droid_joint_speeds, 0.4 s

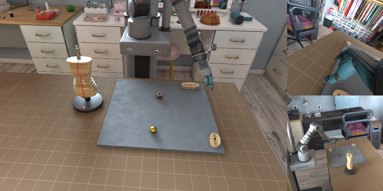R joints -27 41 21 110 -123 24 162, 428 359 59, -1 39 -92, 100 1 0, 40, tips 13 3 105, 13 75 105, 5 37 62. Torso joints 515. Base. Camera 1165 96 549, -79 -4 -62, -7 100 1

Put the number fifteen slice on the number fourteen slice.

[-0.01, 0.01, -0.01, -0.01, 0.02, 0.00, -0.02, 0.50, 0.000, 0.000, 0.000, 0.000, 0.000, 0.000, 0.000, 0.000, 0.000, 0.000, -0.096, -0.189, -0.004]
